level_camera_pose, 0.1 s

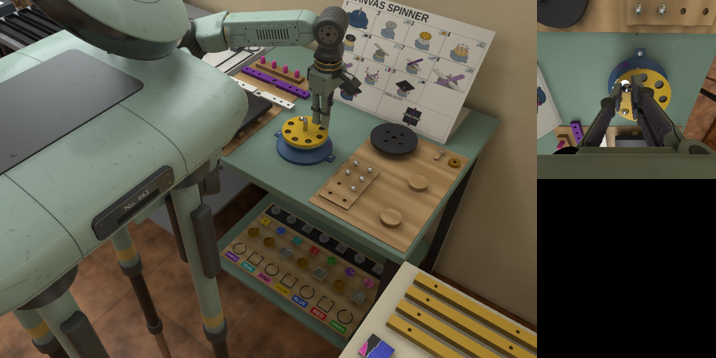R 131 742 956, 0 100 -1, -61 -1 -79, 14. Base. Camera 836, -1 71 70, 100 1 0
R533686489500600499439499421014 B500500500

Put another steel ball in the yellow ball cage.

R533689490500600500439500421012
